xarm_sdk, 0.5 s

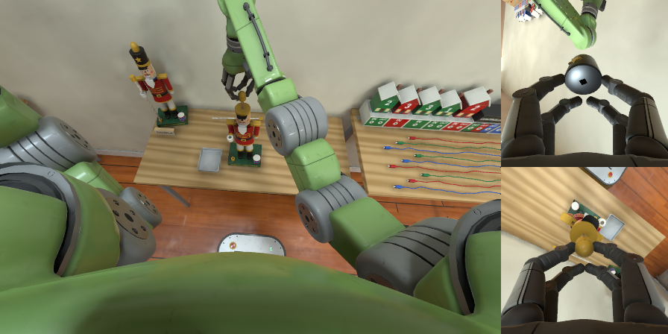R 587 83 423, -1 3 -100, -54 84 3, 20, tips 18 -18 146, 18 18 146, -18 7 142, -18 -7 142. L 433 235 830, 74 -61 -30, 58 79 -20, 51, tips 18 32 147, 18 -36 147, -18 -11 142, -18 11 142. Base. Camera 95 8 882, 43 3 -90, 8 -100 0
right.set_servo_cartesian([587.4, 82.7, 422.6, 178.2, 0.1, -147.5])
right.set_gripper_position(136)
right.move_thumb(18.4, -18.0, 145.7)
right.move_index(18.4, 18.1, 145.8)
right.move_middle(-18.4, 7.3, 142.3)
right.move_ring(-18.4, -7.1, 142.4)
left.set_servo_cartesian([432.7, 234.6, 829.6, -146.4, 69.0, 175.8])
left.set_gripper_position(347)
left.move_thumb(18.3, 31.5, 146.6)
left.move_index(18.4, -35.9, 146.7)
left.move_middle(-18.4, -10.6, 142.0)
left.move_ring(-18.4, 11.1, 142.4)
base.move(0.0, 0.0, 0.0)

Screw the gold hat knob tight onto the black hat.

right.set_servo_cartesian([589.6, 71.7, 422.9, 178.4, 0.0, -181.3])
right.set_gripper_position(29)
right.move_thumb(18.3, 0.6, 139.1)
right.move_index(18.4, -8.1, 134.8)
right.move_middle(-18.4, -7.1, 135.9)
right.move_ring(-18.4, 7.3, 136.0)
left.set_servo_cartesian([432.5, 234.4, 829.8, -146.3, 69.0, 175.9])
left.set_gripper_position(249)
left.move_thumb(18.3, 17.8, 143.5)
left.move_index(18.4, -16.3, 142.3)
left.move_middle(-18.4, -10.1, 141.9)
left.move_ring(-18.4, 11.0, 142.4)
base.move(-0.1, 0.0, 0.0)
